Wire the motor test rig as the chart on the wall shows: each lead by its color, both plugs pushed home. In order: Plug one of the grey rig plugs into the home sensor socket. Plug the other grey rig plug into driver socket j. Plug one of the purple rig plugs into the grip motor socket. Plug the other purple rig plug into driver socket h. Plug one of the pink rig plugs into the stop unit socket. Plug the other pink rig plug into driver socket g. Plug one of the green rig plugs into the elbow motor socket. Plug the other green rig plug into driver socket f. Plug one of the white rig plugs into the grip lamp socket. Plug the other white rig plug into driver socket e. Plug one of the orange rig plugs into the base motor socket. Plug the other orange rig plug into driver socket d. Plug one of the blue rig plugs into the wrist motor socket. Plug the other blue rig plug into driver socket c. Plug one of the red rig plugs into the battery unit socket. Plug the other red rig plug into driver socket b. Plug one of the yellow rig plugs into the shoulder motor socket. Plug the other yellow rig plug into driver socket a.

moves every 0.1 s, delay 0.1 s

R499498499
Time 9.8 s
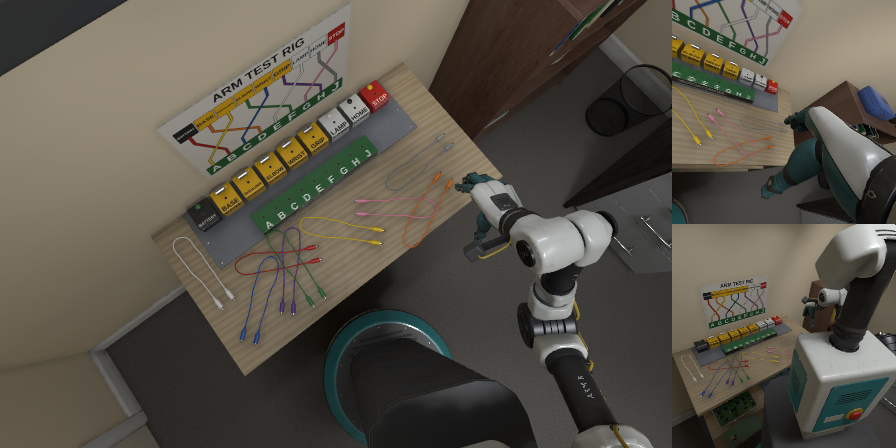C579 R569690293500600500476500597096t515488623i521606624m504606625r487607622l472604602e610703236

Rm500498500
Ri498500500m500481499r500489501l500498501
Ri496500500m500456485r500458494l502476507
Ri495500500m502445462r502437467l506446496
Rm502459456r503450448l507439468
Ri498500500m502483469l505462455
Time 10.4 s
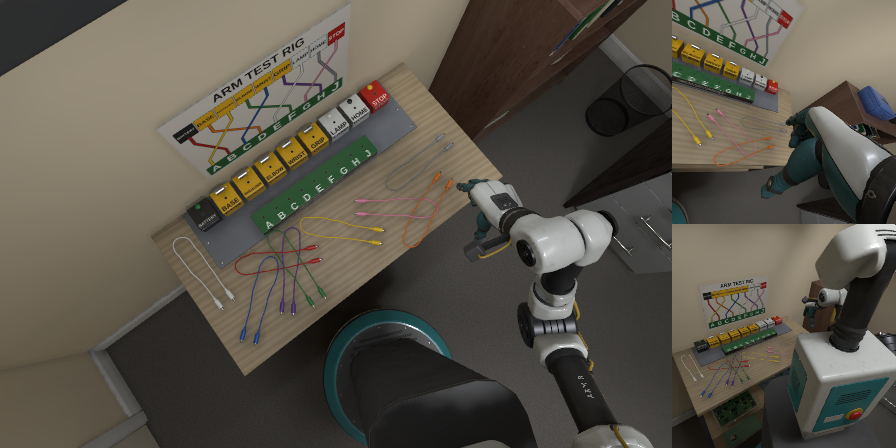C579 R569689294500600500476500597073t515488623i516605624m505547591r489543590l477549597e610703236

Rl501489465
Rm500499494l500500486
Rm500500496r500500495l501500495
R499501498l501501496
R499508498r500501497l500501497e502509500
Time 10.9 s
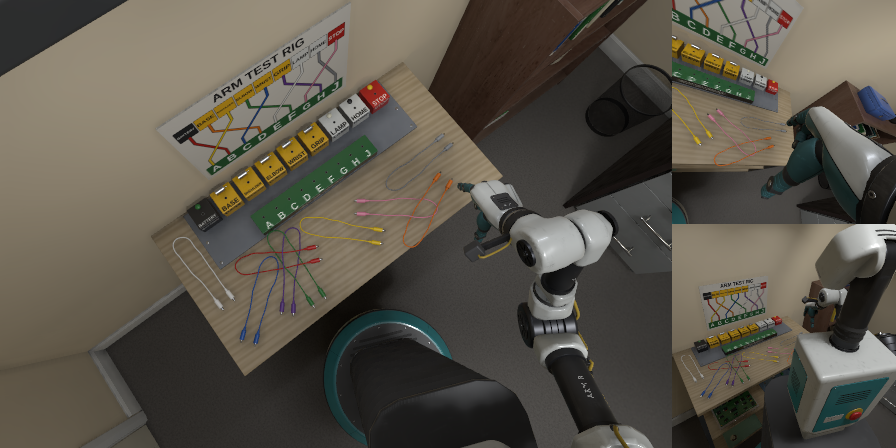C579 R569690294500600500476500597072t515488623i515605624m506544575r490540567l479538561e610703236

R499517499e503518501
R499526499e504526500
R500527500e504526499
R499525500500500500500e504525500
R499524500499500500500e503524502
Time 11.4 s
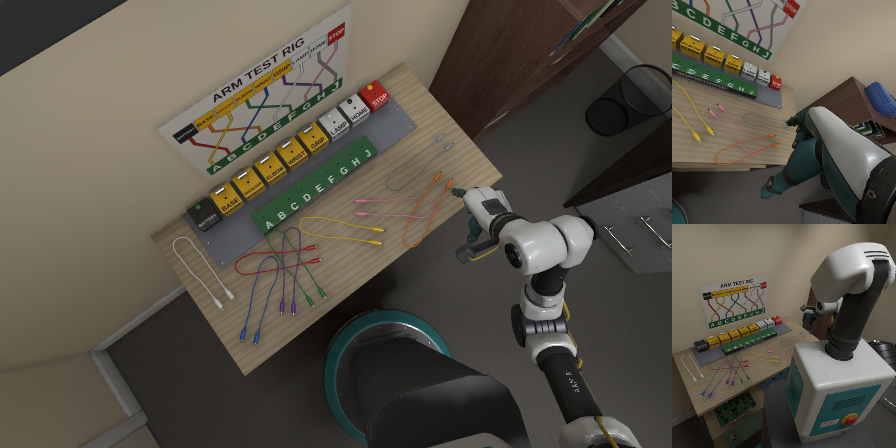C579 R569703294500600500476500597072t515488623i515606624m506544575r490541566l479539559e611715235

R499526500e502525501
R499528500499500499500e502525501
R499523500499500499500e501523503
R499514499499500500500e501516506
hold
